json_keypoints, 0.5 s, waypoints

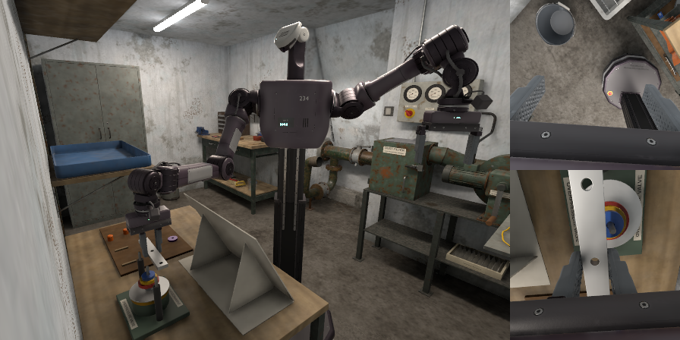R 578 -409 990, 0 0 -100, 70 -71 0, 28. L 500 376 1266, 0 0 -100, 0 -100 0, 110. Base. Camera 1223 -33 1410, -96 -11 -25, -12 99 0
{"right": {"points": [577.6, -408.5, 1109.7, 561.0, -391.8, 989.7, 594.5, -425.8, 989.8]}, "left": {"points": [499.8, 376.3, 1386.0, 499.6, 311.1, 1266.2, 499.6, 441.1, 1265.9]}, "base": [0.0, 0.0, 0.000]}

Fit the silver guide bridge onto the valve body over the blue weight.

{"right": {"points": [603.9, -409.5, 1107.7, 597.0, -402.7, 987.7, 611.1, -416.9, 987.8]}, "left": {"points": [499.8, 375.8, 1386.1, 499.7, 310.7, 1266.2, 499.7, 440.7, 1266.0]}, "base": [0.4, 0.1, 0.000]}
